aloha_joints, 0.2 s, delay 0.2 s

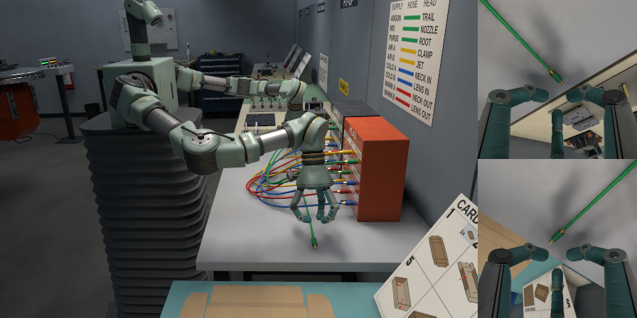R joints 65 45 -57 72 95 -126 52, 586 -456 66, 5 -30 -95, 99 16 0, 31, tips 0 -23 133, 20 12 133, -20 12 133. L joints 72 32 -72 79 108 -133 83, 587 287 67, 3 30 -95, -99 12 0, 31, tips 0 23 132, 20 -11 133, -20 -12 133. Torso joints 395. Camera 464 -1284 553, -8 93 -35, 100 7 -5
[1.261, 0.559, -1.255, 1.372, 1.883, -2.326, 1.454, 0.22, 0.000, 0.023, 0.132, 0.020, -0.011, 0.133, -0.020, -0.012, 0.133, 1.133, 0.778, -0.990, 1.255, 1.652, -2.191, 0.916, 0.22, 0.000, -0.023, 0.133, 0.020, 0.012, 0.133, -0.020, 0.012, 0.133, 0.395]

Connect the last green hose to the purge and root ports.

[1.193, 0.519, -1.244, 1.326, 1.776, -2.254, 1.414, 0.21, 0.000, 0.024, 0.133, 0.021, -0.012, 0.133, -0.021, -0.011, 0.133, 1.084, 0.741, -0.998, 1.206, 1.582, -2.119, 0.946, 0.22, 0.000, -0.024, 0.133, 0.020, 0.011, 0.133, -0.021, 0.012, 0.133, 0.394]
